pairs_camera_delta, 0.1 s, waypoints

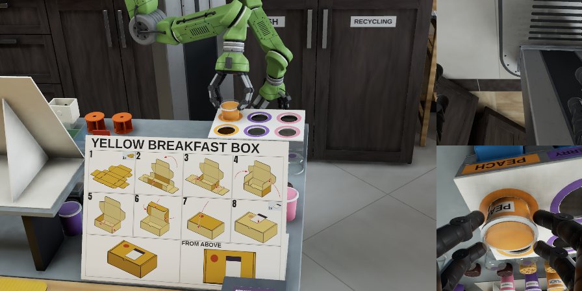R 35 -118 1666, -6 99 12, 96 9 -28, 47, tips 19 -32 146, 18 31 146, -18 34 147, -18 -33 146. L 187 -118 2153, -9 74 66, -82 32 -47, 126, tips 18 74 147, 18 -74 147, -18 -74 147, -18 74 147. Base. Camera 1604, -5 -87 -50

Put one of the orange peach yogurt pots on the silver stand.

R: position x=+0 y=+0 z=+0 rotation rx=+0.0 ry=+0.0 rz=+0.0 grip=+24 thumb thumb_x=-1 thumb_y=-12 thumb_z=+1 index index_x=+0 index_y=+12 index_z=+1 middle middle_x=+0 middle_y=+12 middle_z=+0 ring ring_x=+0 ring_y=-12 ring_z=+0 | L: position x=+0 y=+0 z=-1 rotation rx=+0.1 ry=+0.0 rz=+0.0 | base forward=+0 left=+0 turn_left=+0.0
